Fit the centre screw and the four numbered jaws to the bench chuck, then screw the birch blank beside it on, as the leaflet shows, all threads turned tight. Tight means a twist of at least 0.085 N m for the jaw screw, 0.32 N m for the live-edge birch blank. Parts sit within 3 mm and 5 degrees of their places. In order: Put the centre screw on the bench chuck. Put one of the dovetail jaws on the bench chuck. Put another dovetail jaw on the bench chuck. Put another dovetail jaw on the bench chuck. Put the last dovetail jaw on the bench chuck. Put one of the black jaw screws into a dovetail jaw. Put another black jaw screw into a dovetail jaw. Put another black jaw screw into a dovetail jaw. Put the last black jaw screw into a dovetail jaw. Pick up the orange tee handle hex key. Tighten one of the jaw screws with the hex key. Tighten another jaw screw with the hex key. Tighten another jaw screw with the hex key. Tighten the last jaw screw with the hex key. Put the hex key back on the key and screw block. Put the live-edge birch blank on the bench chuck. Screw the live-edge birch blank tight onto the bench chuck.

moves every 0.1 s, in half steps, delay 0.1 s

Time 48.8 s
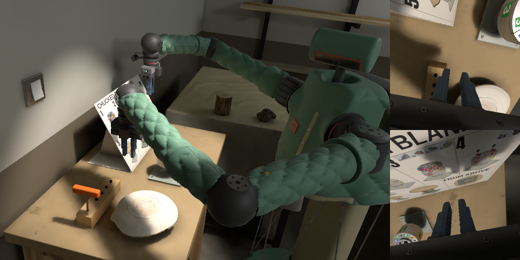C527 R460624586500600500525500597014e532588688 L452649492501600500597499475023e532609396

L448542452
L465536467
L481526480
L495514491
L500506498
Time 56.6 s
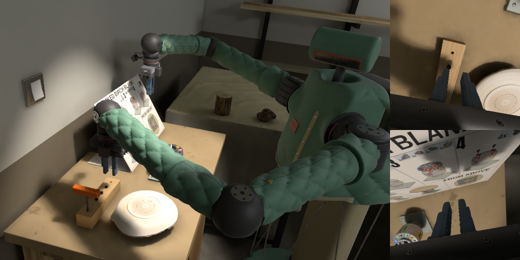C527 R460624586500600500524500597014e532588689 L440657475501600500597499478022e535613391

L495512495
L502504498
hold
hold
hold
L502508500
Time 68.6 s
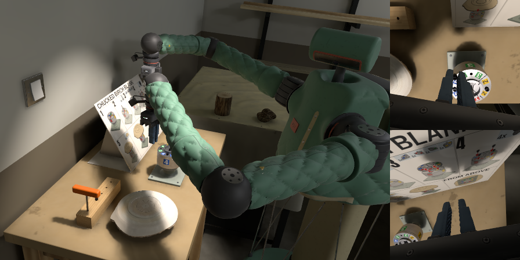C527 R460624586500600500524500597014e532588688 L475643513500600499541501591009e529608400

L527520529500472500500
L514520513500486500500
L508514503
L502506498
L502500498
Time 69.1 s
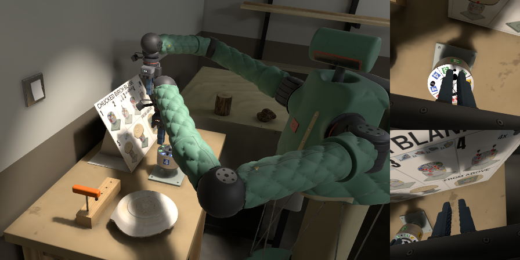C527 R460624586500600500524500597014e532588688 L480648519500600499522501597009e527611404

hold
hold
L502500498
L502506498
L502510498502500498500
L502512498
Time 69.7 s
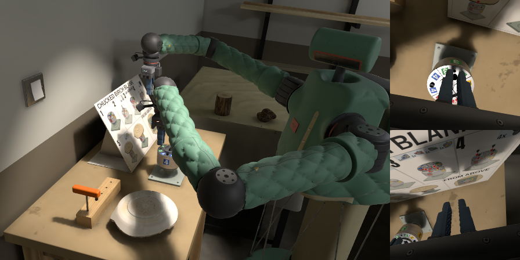C527 R460624586500600500525500597014e532588688 L480649519500600499523501597009e527611404

L502512498
L502510498
L502506498
L502502498
hold
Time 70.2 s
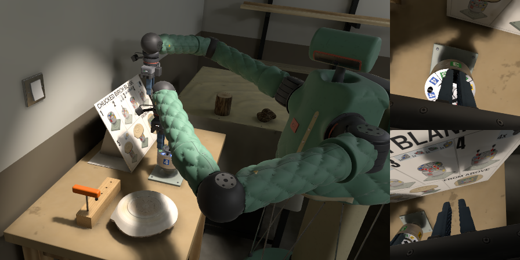C527 R460624586500600500524500597014e532588688 L479652519500600500523500597009e528614403

hold
L502498498500500500510
hold
hold
hold
L502496498
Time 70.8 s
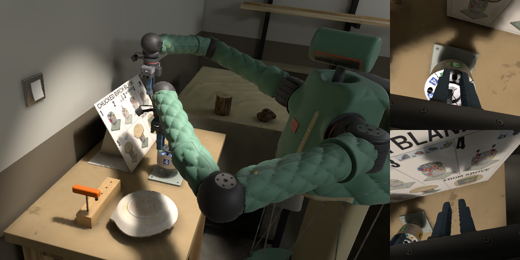C527 R460624586500600500524500597014e532588688 L479652519501600500523500597019e528614404

hold
L502492498
L502486498
L501478496500502502500
L499466492500506500500
L489462480502514500500
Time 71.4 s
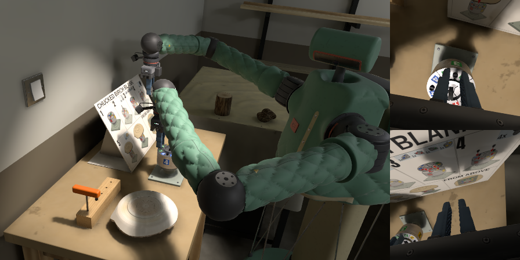C527 R460624586500600500524500597014e532588688 L479649519500600500524500597019e527613404

L474464461502528500500e506482489
L458472438500544500503
L445484419500556500500
L437496410500564500500
L437504408500568502500
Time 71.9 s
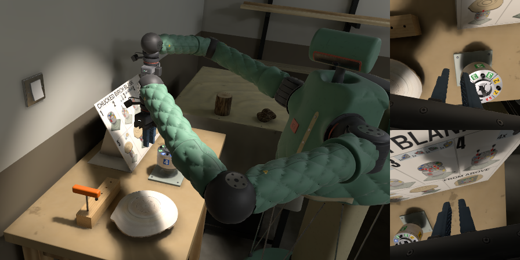C527 R460624586500600500524500597014e532588688 L468643503501600501559499581022e531609397

L437508410500568502500e514506480
L435514409500568502500e511504484
L437520410500568502500e511508486
L437526408500566502500
L436528412500566502500
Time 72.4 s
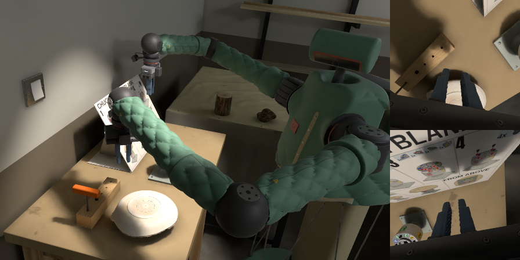C527 R460624586500600500525500597014e532588689 L449647479500600501596499529022e537610389

L442538417500562500500
L452538429500552502500
L463536443500542502500
L476530463500528502500
L491520484500514502500e492506511
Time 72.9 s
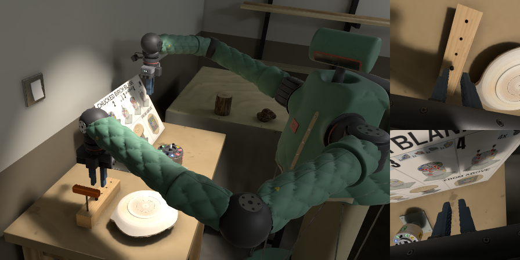C527 R460624586500600500524500597014e532588689 L435658459501600501598499481022e539614386

L499510494e490502512
Le489508514
L502500500500500500500
L502498500
hold
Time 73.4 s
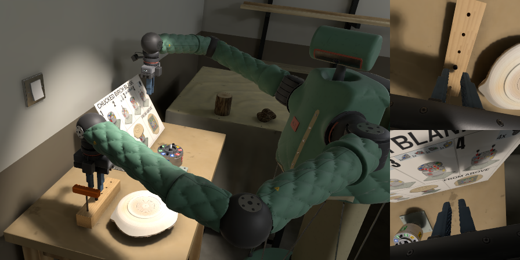C527 R460624586500600500524500597014e532587689 L434660458500600500597500477022e539615386

hold
hold
L504494501
hold
L502496498
hold
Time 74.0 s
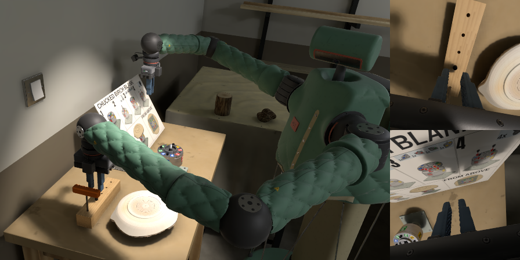C527 R460624586500600500524500597014e532587689 L434660458500600500597500477022e539615386

hold
L502508498
L504520499
L504532499
L504540499
L504534499
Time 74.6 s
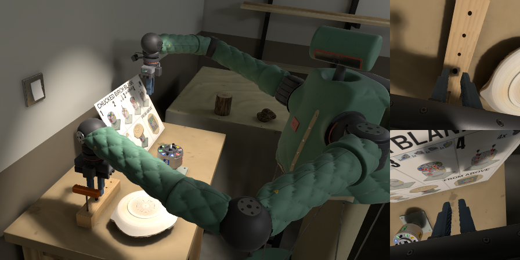C527 R460624586500600500524500597014e532587689 L434666458500600500597500477022e539617386

L502518498500500502500
L502506500
hold
hold
L502496498500500500478
hold
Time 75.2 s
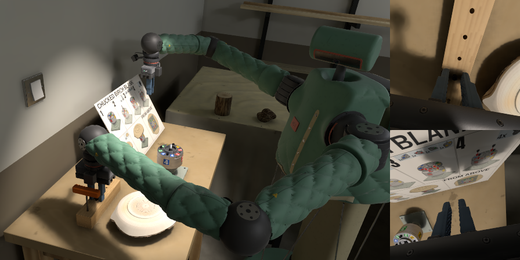C527 R460624586500600500524500597014e532587689 L435670458500600500597500477022e540620386

hold
hold
hold
hold
L502492498
L502484498
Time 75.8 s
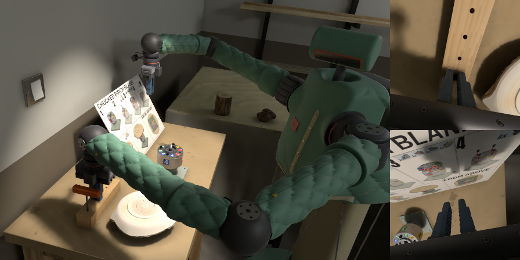C527 R460624586500600500524500597014e532587689 L434670458500600500597500477009e540620386

L508472503500504500500
L515462509500508500500
L529452521500518500500e493480507
L547446535500530500500
L564444552500542500500
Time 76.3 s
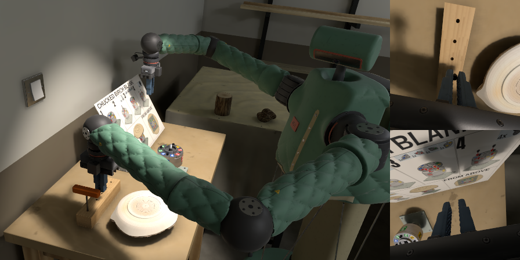C527 R460624586500600500524500597014e532587689 L439661462500600500594500467009e540616386

L576448562500552498500
L583450570500556498500
L583456570500556498500e492488509
L589462573500560498500e492486509
L587468572500560498500e487492516
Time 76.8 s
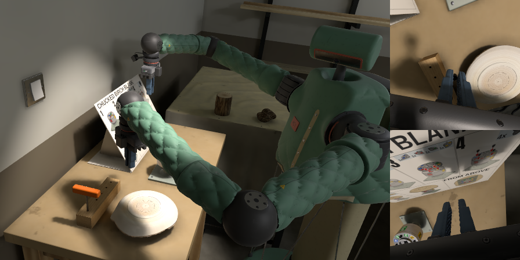C527 R460624586500600500524500597014e532587689 L460648480500600499567500425009e541611384

L590470577500562500500e485492518
L590472577500562500500
L588478574500560498500
L588484574502560498500
L587498570502558498500
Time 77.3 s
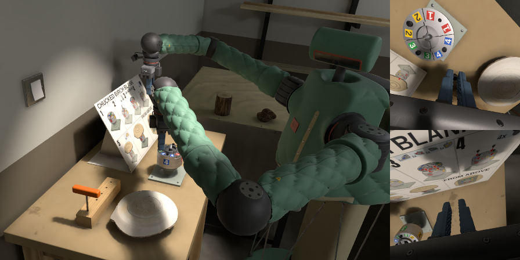C527 R460624586500600500525500597014e532588689 L484642501500600499514499401009e538608388

L576506562500552498500
L555516544500538500500e481514529
L538522529500524500500e489514518
L520520514
L508514501502502500500
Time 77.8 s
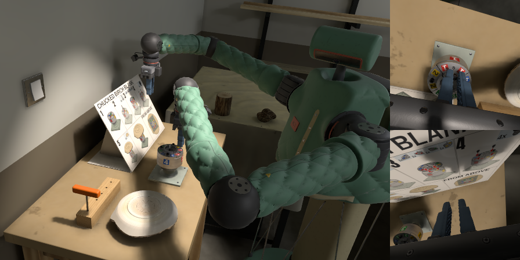C527 R460624586500600500524500597014e532587688 L499645514500600499478499403009e533610395

L503510496
L500500498500500500500
hold
hold
L504500499
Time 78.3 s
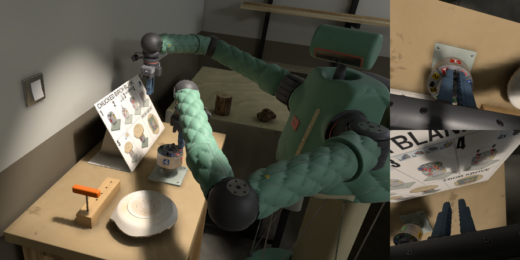C527 R460624586500600500525500597014e532586689 L499648514500600500477500403009e533611395

L504504499
L502512498
L502516498
L502512498
L502508500
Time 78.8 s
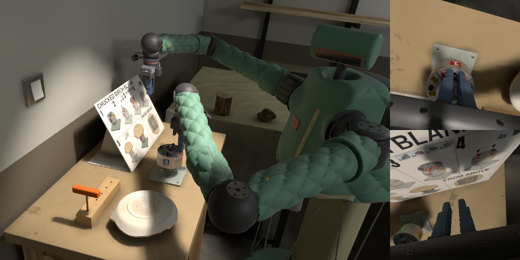C527 R460624586500600500524500597014e532586689 L499651514500600500477500403009e533613395

L502506500
L502502498
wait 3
L502498498500500500510
hold
hold
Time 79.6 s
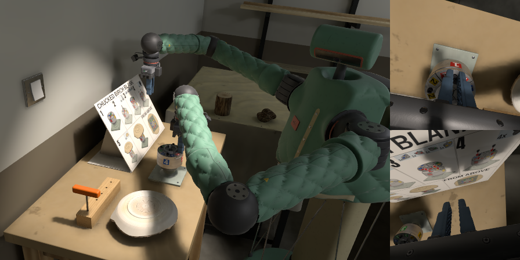C527 R460624586500600500524500597014e532586689 L499652514500600500477500403009e533614395

hold
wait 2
L504494499
L502488498
L502482498
L501472494502494500500
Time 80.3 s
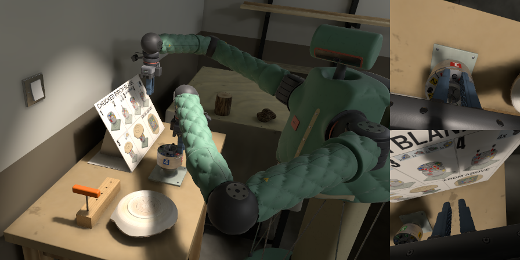C527 R460624586500600500524500597014e532586689 L499652514500600499477500403019e533614395

L497462483502486500507
L487462461500466500500
L478466439500446500516
L468474415500424500500e537486450
L461482400500408500507
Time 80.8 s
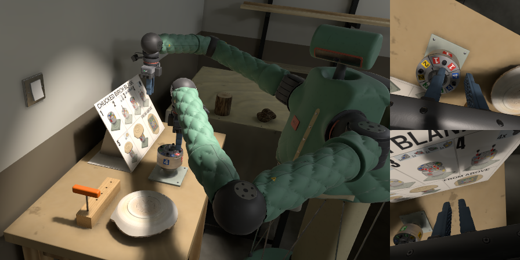C527 R460624586500600500524500597014e532586689 L496643507500600500502500400035e537610389

L453484400500402500500
L443486409500402500500
L428486422498402500500e513492486
L416486432498400500500e500488498
L410486444500402502500e490494510
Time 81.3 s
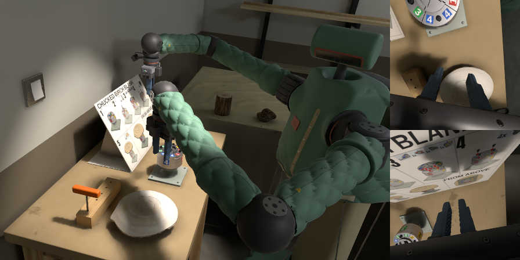C527 R460624586500600500525500597014e532586689 L480640482501600500581500441042e547607377

L404486446500400502503e482496519
L406488445500400500500e477496524
L407492441500400502500e475496528
L414502436500400502500e480500523
L419510431500400502500
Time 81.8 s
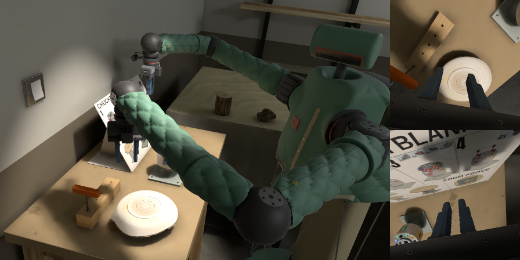C527 R460624586500600500524500597014e532586689 L454637466501600500595499532042e545604380

L427516430498406502500
L435524432498410500500
L447526442500426502500e482514519
L461526457500444502500e485510518
L480520476500468502500
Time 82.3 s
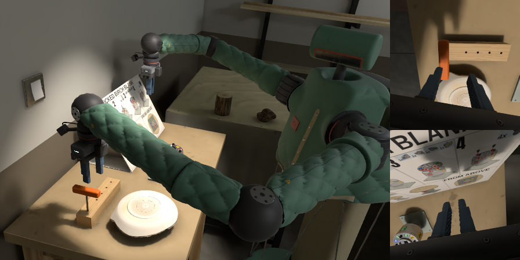C527 R460624586500600500524500597014e532586689 L434643448501600500537499593045e542606383

L494514489500486502500
L501504496
hold
L502498500500500500500
hold
